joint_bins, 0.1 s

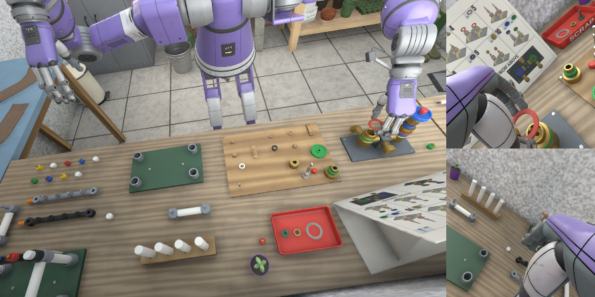R joints 3 70 78 124 91 -110 15, 295 -437 317, 0 0 -100, 100 0 0, 96, tips 15 -12 123, 21 106 124, 4 106 125, -13 107 122. L joints 135 92 -116 114 78 -49 16, 456 386 120, 0 0 -100, -98 19 0, 40, tips 15 -19 124, 24 -74 125, 6 -74 125, -10 -41 61. Torso joints 442. Base. Camera 791 -78 663, -53 -1 -85, 14 99 -9

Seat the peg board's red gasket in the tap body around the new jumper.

128 128 128 128 128 128 128 255 128 128 128 128 128 128 128 128 128 128 128 128 124 128 126 127 125 133 129 68 128 128 128 128 128 128 128 128 128 128 128 128 128 128 128 128
